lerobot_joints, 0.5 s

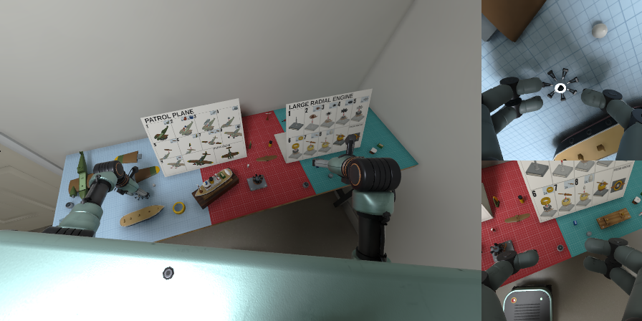R joints -11 7 136 2 -88 92, 460 -265 318, 60 -5 -80, 1 -100 8, 48, tips 0 -34 129, 12 32 130, -12 31 131. L joints 7 30 57 32 -68 59, 399 496 16, 0 0 -100, -24 -97 0, 41, tips 0 30 130, 12 -28 131, -12 -28 130. Torso joints 937. Base. Camera 120 6 863, 50 4 -86, 8 -100 0
{"right_j1.pos": -10.5, "right_j2.pos": 7.4, "right_j3.pos": 135.8, "right_j4.pos": 1.8, "right_j5.pos": -88.0, "right_j6.pos": 92.0, "right_grip.pos": 38, "right_thumb_x.pos": 0.0, "right_thumb_y.pos": -33.5, "right_thumb_z.pos": 129.0, "right_index_x.pos": 11.5, "right_index_y.pos": 32.0, "right_index_z.pos": 130.5, "right_middle_x.pos": -11.5, "right_middle_y.pos": 31.5, "right_middle_z.pos": 130.6, "left_j1.pos": 6.5, "left_j2.pos": 29.8, "left_j3.pos": 56.8, "left_j4.pos": 32.2, "left_j5.pos": -67.7, "left_j6.pos": 59.0, "left_grip.pos": 32, "left_thumb_x.pos": 0.0, "left_thumb_y.pos": 29.7, "left_thumb_z.pos": 129.8, "left_index_x.pos": 11.5, "left_index_y.pos": -28.4, "left_index_z.pos": 130.6, "left_middle_x.pos": -11.5, "left_middle_y.pos": -28.2, "left_middle_z.pos": 130.2, "t1.pos": 937.4, "forward.pos": 0.0, "left.pos": 0.0, "turn_left.pos": 0.0}

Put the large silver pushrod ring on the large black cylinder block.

{"right_j1.pos": -10.5, "right_j2.pos": 7.3, "right_j3.pos": 135.7, "right_j4.pos": 1.8, "right_j5.pos": -88.0, "right_j6.pos": 92.0, "right_grip.pos": 38, "right_thumb_x.pos": 0.0, "right_thumb_y.pos": -33.5, "right_thumb_z.pos": 129.0, "right_index_x.pos": 11.5, "right_index_y.pos": 32.0, "right_index_z.pos": 130.4, "right_middle_x.pos": -11.5, "right_middle_y.pos": 31.6, "right_middle_z.pos": 130.5, "left_j1.pos": 7.4, "left_j2.pos": 29.5, "left_j3.pos": 54.9, "left_j4.pos": 32.1, "left_j5.pos": -67.1, "left_j6.pos": 58.2, "left_grip.pos": 32, "left_thumb_x.pos": 0.0, "left_thumb_y.pos": 29.6, "left_thumb_z.pos": 130.4, "left_index_x.pos": 11.5, "left_index_y.pos": -28.5, "left_index_z.pos": 130.6, "left_middle_x.pos": -11.5, "left_middle_y.pos": -27.7, "left_middle_z.pos": 130.1, "t1.pos": 937.4, "forward.pos": -0.1, "left.pos": 0.0, "turn_left.pos": 0.0}
